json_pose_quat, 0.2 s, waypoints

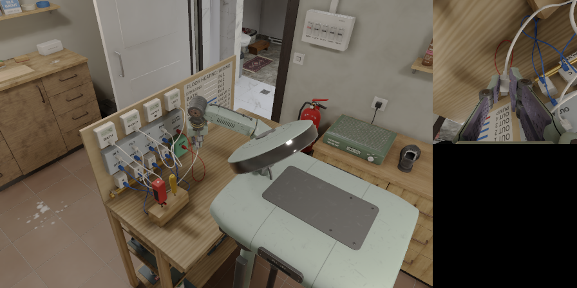R 622 -216 1054, 19 -17 -97, 66 75 0, 15. Base. Camera -141 588 1919, 50 -61 -62, -77 -63 1
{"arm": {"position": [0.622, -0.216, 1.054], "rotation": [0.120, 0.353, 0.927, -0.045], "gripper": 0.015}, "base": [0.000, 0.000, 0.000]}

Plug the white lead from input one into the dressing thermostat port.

{"arm": {"position": [0.657, -0.207, 1.100], "rotation": [0.126, 0.192, 0.973, -0.024], "gripper": 0.000}}
